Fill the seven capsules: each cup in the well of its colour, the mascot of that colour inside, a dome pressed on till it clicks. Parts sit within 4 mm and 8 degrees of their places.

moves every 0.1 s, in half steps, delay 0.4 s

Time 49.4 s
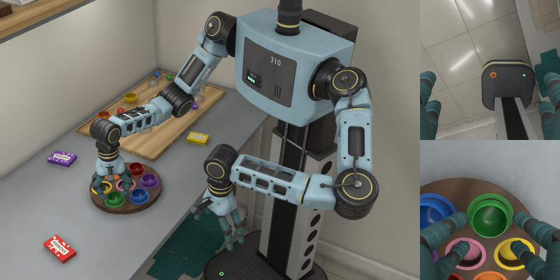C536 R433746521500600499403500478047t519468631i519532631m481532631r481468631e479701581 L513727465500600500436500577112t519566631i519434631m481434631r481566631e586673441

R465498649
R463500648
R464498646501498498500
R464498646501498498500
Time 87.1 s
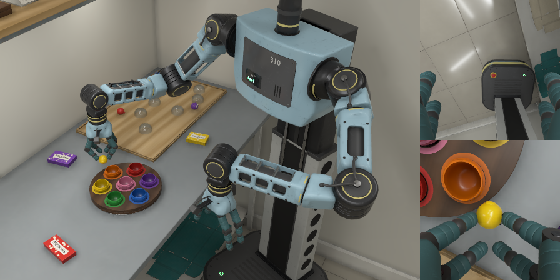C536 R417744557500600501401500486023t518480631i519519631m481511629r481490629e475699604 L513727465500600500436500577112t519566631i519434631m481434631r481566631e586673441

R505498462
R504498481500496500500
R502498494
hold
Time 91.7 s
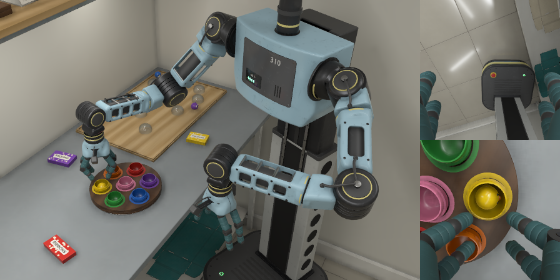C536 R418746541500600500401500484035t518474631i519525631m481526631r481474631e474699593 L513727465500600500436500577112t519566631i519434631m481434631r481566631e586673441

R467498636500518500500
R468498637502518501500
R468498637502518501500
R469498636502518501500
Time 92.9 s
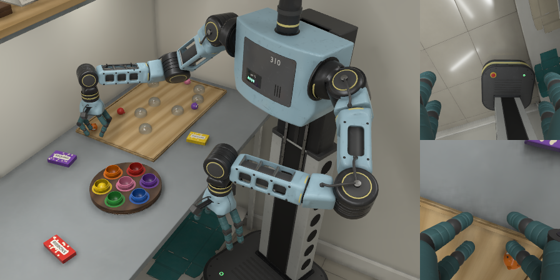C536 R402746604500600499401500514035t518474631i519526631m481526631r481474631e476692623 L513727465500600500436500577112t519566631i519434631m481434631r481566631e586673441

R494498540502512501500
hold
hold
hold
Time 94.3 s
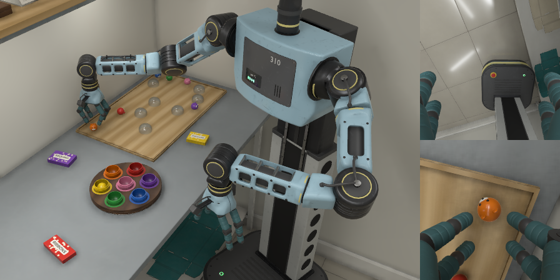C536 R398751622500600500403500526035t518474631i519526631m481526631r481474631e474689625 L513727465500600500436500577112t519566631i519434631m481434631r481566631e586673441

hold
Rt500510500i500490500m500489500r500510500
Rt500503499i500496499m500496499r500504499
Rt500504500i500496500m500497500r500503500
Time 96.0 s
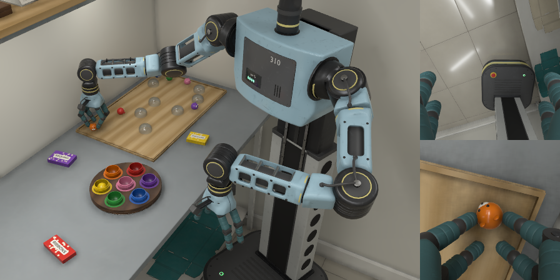C536 R398753621500600500403500526024t518480631i519520631m481513630r481487630e474689625 L513727465500600500436500577112t519566631i519434631m481434631r481566631e586673441

R506450492500496500500
R511460481500490500500
R520474458501484498500e509500509
R530486433500480500500e513510502
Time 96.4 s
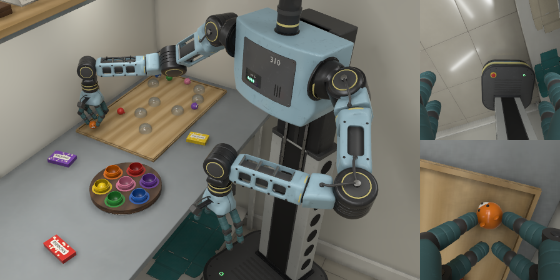C536 R398749621500600500403500526023t518481631i519520631m481509628r481492628e474689626 L513727465500600500436500577112t519566631i519434631m481434631r481566631e586673441

R540494406500478500500
R550496386498478499500
R556498370498478499500
R559498363498478499500
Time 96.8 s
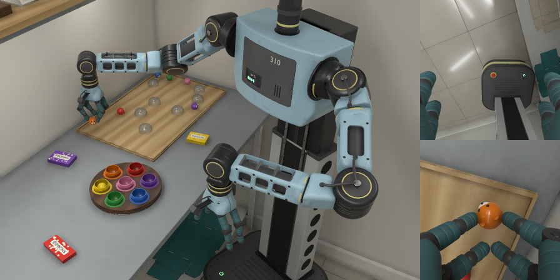C536 R399744618500600500402500521023t518481631i519520631m481508628r481492628e475689627 L513727465500600500436500577112t519566631i519434631m481434631r481566631e586673441

R561500359498478499500
R562498358498478499500
R562498358498478499500
R560496358498478499500
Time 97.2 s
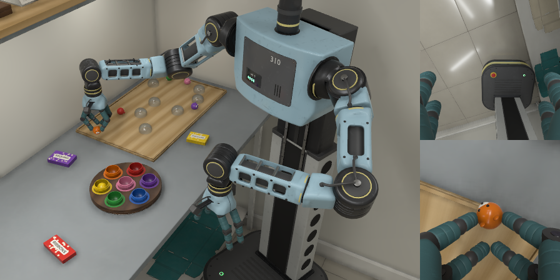C536 R406744601500600501400500509023t518481631i519520631m481508628r481492628e478692626 L513727465500600500436500577112t519566631i519434631m481434631r481566631e586673441

R558498364498478499500
R552498375497478500500
R544498394497478500500
R535498420497478500500
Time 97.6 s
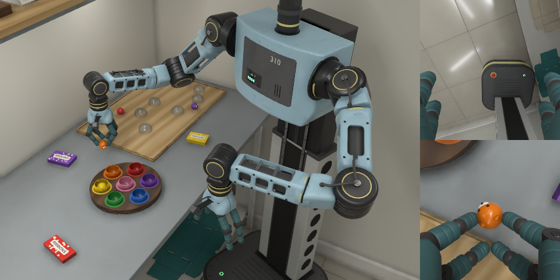C536 R416744579500600501400500497023t518481631i519520631m481508628r481492628e480697620 L513727465500600500436500577112t519566631i519434631m481434631r481566631e586673441

R524498446498482499500
R514498470500488500500
hold
hold
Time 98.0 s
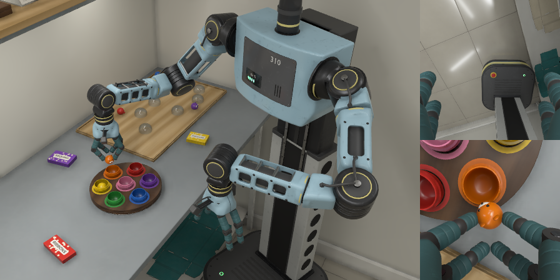C536 R424744558500600500401500484023t518481631i519520631m481508628r481492628e479700610 L513727465500600500436500577112t519566631i519434631m481434631r481566631e586673441

hold
hold
R504504498513500502500
R505508493528500505500
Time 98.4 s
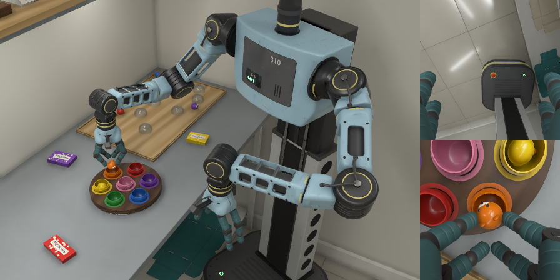C536 R425744555500600500402500479023t518481631i519520631m481508628r481492628e479700608 L513727465500600500436500577112t519566631i519434631m481434631r481566631e586673441

R505510489543500509500
R504508488548500512500
R504504488551500512500
R504502488548500512500
R503498492536500508500
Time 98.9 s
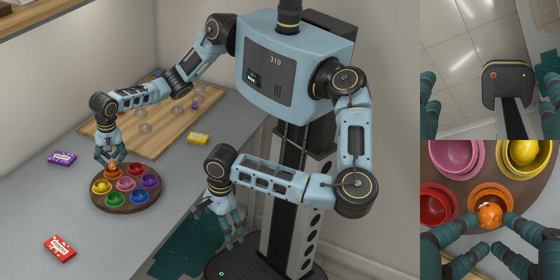C536 R426745554499600508402501479023t518481631i519520631m481508628r481492628e478700607 L513727465500600500436500577112t519566631i519434631m481434631r481566631e586673441

hold
hold
hold
hold
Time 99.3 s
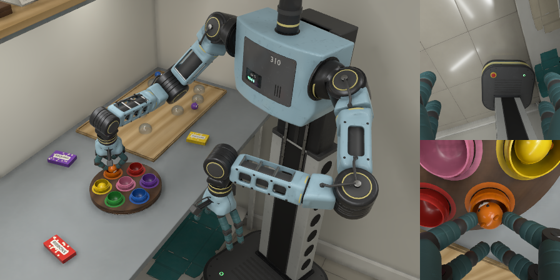C536 R426746553492593536402500479023t518481631i519520631m481508628r481492628e474699596 L513727465500600500436500577112t519566631i519434631m481434631r481566631e586673441

hold
Rt500504499i500493498
Rt500501500i500498500
Rt500499500i500501500m500501500r500499500
Rt500497500i500503500m500504500r500497500
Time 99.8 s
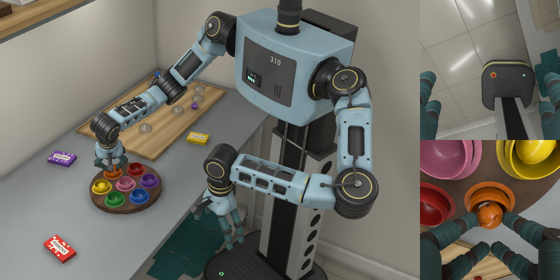C536 R426745553491591540402500479023t518481631i519520631m481508628r481492628e473698595 L513727465500600500436500577112t519566631i519434631m481434631r481566631e586673441

Rt500495500i500505500m500506501r500494501
Rt500494500i500505500m500513502r500487502
Rt500497500i500503500m500512502r500487502
Ri500501500m500510502r500489502
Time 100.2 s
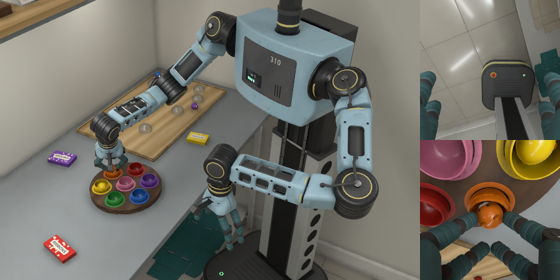C536 R426745553492591540402500479026t518479631i519521631m481509629r481491628e473698595 L513727465500600500436500577112t519566631i519434631m481434631r481566631e586673441

R500500503497500500500m500506501
R501500506485500497500
R500500510470500493500m500502500r500498501
R499498512457500491500
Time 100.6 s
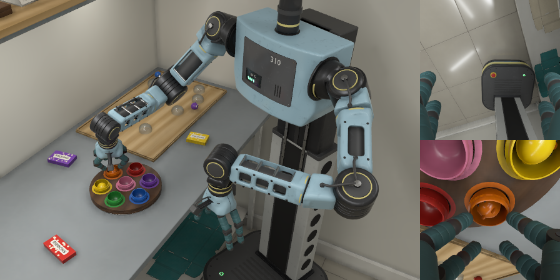C536 R426745553492591540402500479035t518474631i519525631m481520630r481480630e473698595 L513727465500600500436500577112t519566631i519434631m481434631r481566631e586673441

R500500514453500491500m500501500r500499500
R498500513451500490500
R498500513453500491500
R497498510463500493500
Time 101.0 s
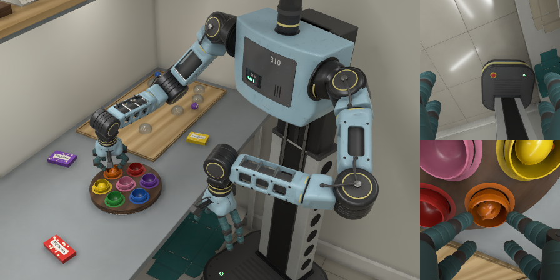C536 R426746553494596528402500479035t518475631i519525631m481524631r481475631e475699599 L513727465500600500436500577112t519566631i519434631m481434631r481566631e586673441

hold
hold
hold
hold
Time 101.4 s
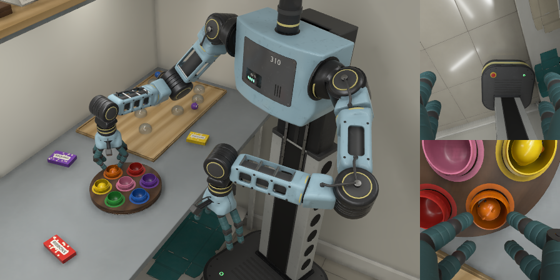C536 R426746554499600504402500478035t518475631i519525631m481525631r481475631e479700607 L513727465500600500436500577112t519566631i519434631m481434631r481566631e586673441

hold
R501498516t500499500i500501500m500501500r500499500
R501498533
R499498560
R496500585m500501500
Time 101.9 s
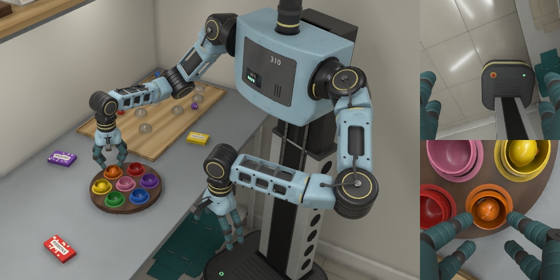C536 R425746555500600499402500478035t518475631i519525631m481525631r481475631e479701609 L513727465500600500436500577112t519566631i519434631m481434631r481566631e586673441

R492500615
R491500633
R490498645
R489498649
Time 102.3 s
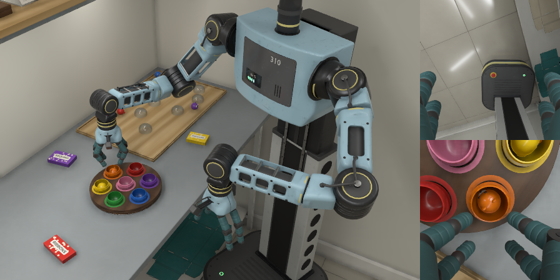C536 R425746560500600499402500478036t518474631i519526631m481525631r481475631e481700614 L513727465500600500436500577112t519566631i519434631m481434631r481566631e586673441

R488498651
R489498652
R489498652
R489498652
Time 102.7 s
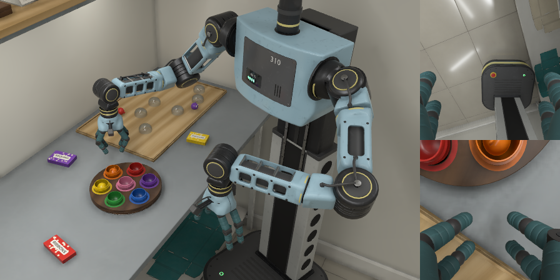C536 R423746580500600499402500479036t518474631i519526631m481526631r481474631e486696627 L513727465500600500436500577112t519566631i519434631m481434631r481566631e586673441

R489498652
R489498652
R489498652
R489500649
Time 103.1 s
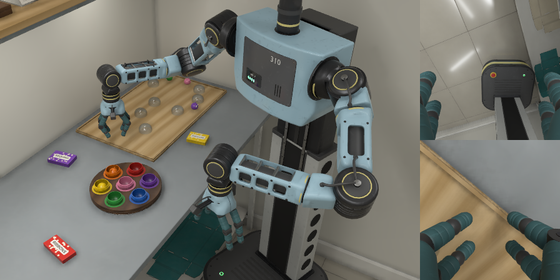C536 R421746604500600499402500478036t518474631i519526631m481526631r481474631e491692637 L513727465500600500436500577112t519566631i519434631m481434631r481566631e586673441

R492500639
R494500626
R495498600
R499500573
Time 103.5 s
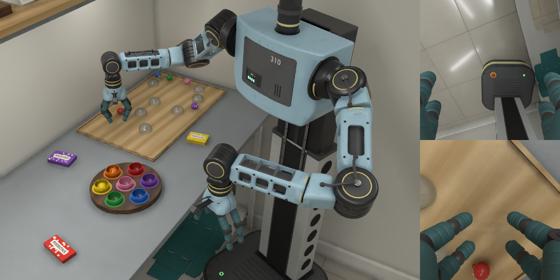C536 R418746627500600499402500478036t518474631i519526631m481526631r481474631e494688642 L513727465500600500436500577112t519566631i519434631m481434631r481566631e586673441

R500500544
hold
hold
R502498501
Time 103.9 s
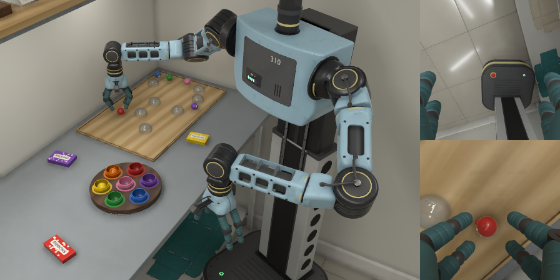C536 R417746646500600499402500478036t518474631i519526631m481526631r481474631e493685645 L513727465500600500436500577112t519566631i519434631m481434631r481566631e586673441

hold
hold
hold
R503516500
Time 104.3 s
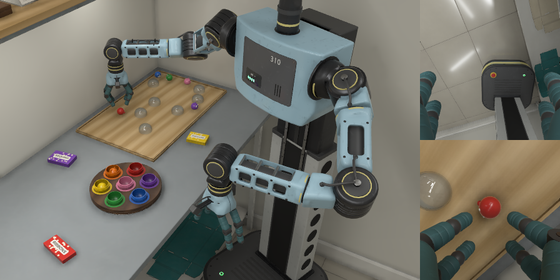C536 R417746650500600499402500478036t518474631i519526631m481526631r481474631e493684645 L513727465500600500436500577112t519566631i519434631m481434631r481566631e586673441

R504532498
R504540498
R504536498
R503522500502500501500
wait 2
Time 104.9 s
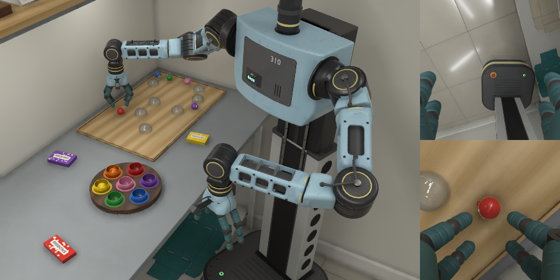C536 R417749650500600499402500478036t518474631i519526631m481526631r481474631e492685644 L513727465500600500436500577112t519566631i519434631m481434631r481566631e586673441

hold
hold
Rt500511500i500489500m500490500r500510500
Rt500503499i500494498m500495499r500505499
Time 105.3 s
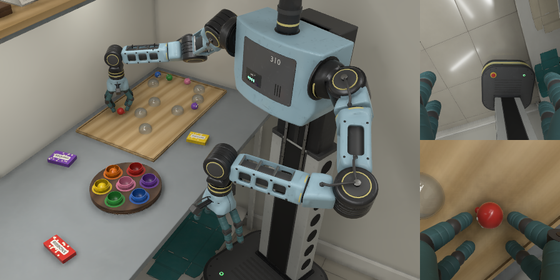C536 R417753650500600500402500478036t518474631i519526631m481526631r481474631e492686643 L513727465500600500436500577112t519566631i519434631m481434631r481566631e586673441

Rt500503500i500495500m500496500r500504500
Rt500501500m500495500r500505500
Rt500499500i500501500m500496500r500504500
Rm500496500
Rt500502499i500495499m500498499r500502499
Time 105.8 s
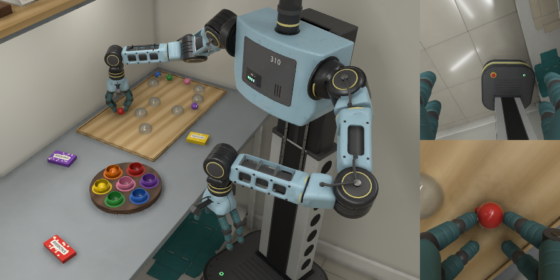C536 R417753650500600500402500478026t518478631i519521631m481520631r481480631e492686643 L513727465500600500436500577112t519566631i519434631m481434631r481566631e586673441

Rt500507499i500490498m500494498r500506498
R503492500t500507499i500490498m500494498r500506498
R503478500
R503464500
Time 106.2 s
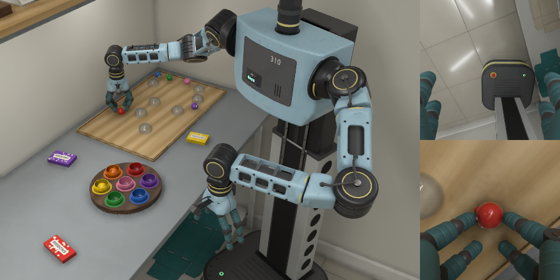C536 R417753650500600500402500478027t518478631i519521631m481517631r481484631e492686643 L513727465500600500436500577112t519566631i519434631m481434631r481566631e586673441

R503450500i500491497
R503450492
R507460480
R516474457
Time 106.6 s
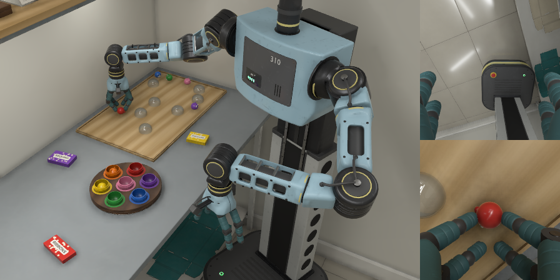C536 R417751650500600500402500478023t518480631i519519631m481512629r481489629e492686644 L513727465500600500436500577112t519566631i519434631m481434631r481566631e586673441

R523488430
R531494404
R538498382e522520494
R541498367
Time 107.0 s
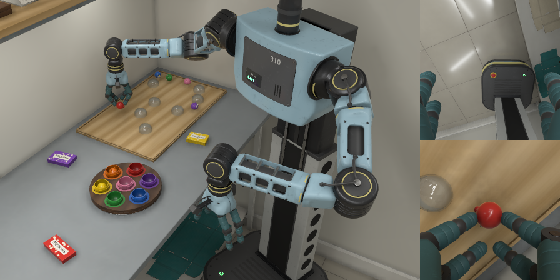C536 R417745648500600500402500478023t518480631i519519631m481511629r481489629e493684645 L513727465500600500436500577112t519566631i519434631m481434631r481566631e586673441

R545498358
R546498353
R546498353
R546498353
